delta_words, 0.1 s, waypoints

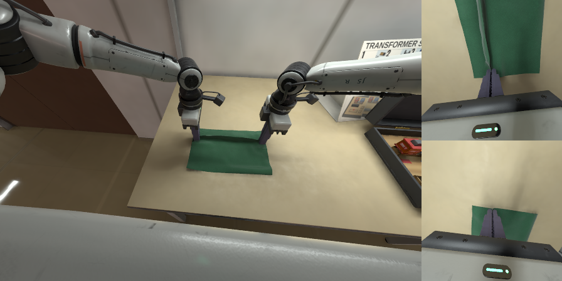R 204 450 322, 0 100 0, -7 0 -100, 2. L -56 449 342, 0 100 0, -7 0 -100, 2. Base. Head 6 54. Camera 1267, 0 81 58, 100 0 0

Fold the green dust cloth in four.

R right 0 tipaway 0 close 1 L up 1 tipaway 0 close 2 B500500500 E500498
